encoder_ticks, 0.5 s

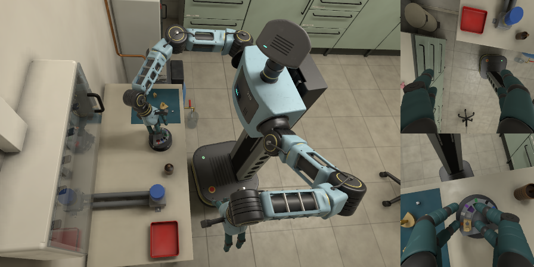R joints 95 17 -107 71 -55 85 158, 451 -31 83, -42 16 -89, 33 94 2, 27, tips 19 -22 131, 19 21 131, -19 21 131, -19 -21 131. L joints 21 124 -4 100 -55 102 -83, 342 456 339, 0 0 -100, 0 -100 0, 112, tips 19 66 131, 19 -66 131, -19 -66 131, -19 66 131. Torso joints 728. Base. Camera 536 536 1133, -21 -42 -88, -96 24 12
3124,2237,831,2859,1423,3014,3842,27,19,-22,131,19,21,131,-19,21,131,-19,-21,131,2284,3453,2003,3191,1423,3203,1100,112,19,66,131,19,-66,131,-19,-66,131,-19,66,131,728,0,0,2048

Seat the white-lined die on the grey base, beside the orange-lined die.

3156,2277,844,2899,1442,3053,3843,25,19,-21,131,19,20,131,-19,20,131,-19,-21,131,2284,3454,2003,3191,1423,3203,1101,112,19,66,131,19,-66,131,-19,-66,131,-19,66,131,728,0,0,2048
